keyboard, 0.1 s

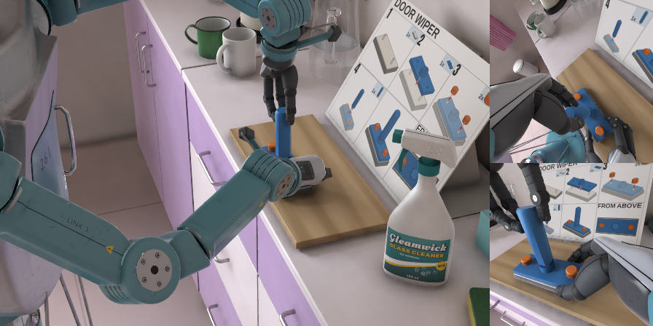R 72 869 1249, -23 71 67, 95 0 32, 53, tips 16 15 124, 21 81 126, 5 86 126. L 61 763 1299, 13 93 -33, 33 -36 -87, 24, tips 15 -25 124, 21 -62 125, 4 -67 125. Base. Camera 1710, -1 55 83, 100 2 0

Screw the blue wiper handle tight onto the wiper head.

R> x15 L> d1 e2 x15
